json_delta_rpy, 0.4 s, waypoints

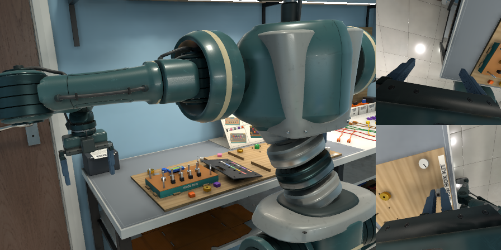R 294 -452 50, 0 0 -100, -100 -1 0, 12. L 360 407 123, 0 -1 -100, 0 -100 1, 110. Base. Camera -488 539 448, 86 -45 -24, -48 -88 -6

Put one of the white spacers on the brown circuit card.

{"right": {"position": {"x": 15.8, "y": 163.2, "z": 24.4}, "rotation": {"roll": 0.1, "pitch": 0.0, "yaw": 0.1}, "grip": 0.00}, "left": {"position": {"x": 0.2, "y": -0.2, "z": 0.2}}, "base": {"forward": -0.1, "left": 0.0, "turn_left": 0.0}}
